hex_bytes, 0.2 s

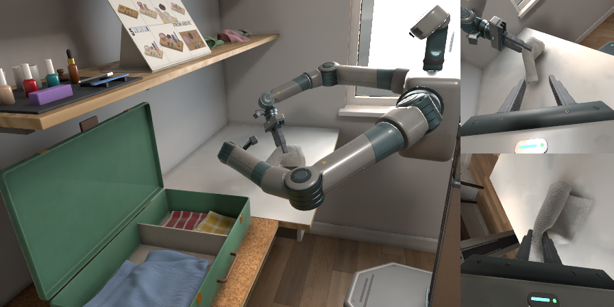R 207 634 1540, 24 83 -50, -38 55 74, 25. L 80 599 1344, 44 50 75, 64 42 -65, 62. Base. Camera 738, -2 38 93, 100 7 0

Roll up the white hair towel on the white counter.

80A7BD83C8A586989BCF281D8088197FA7FE8C97EF800800800
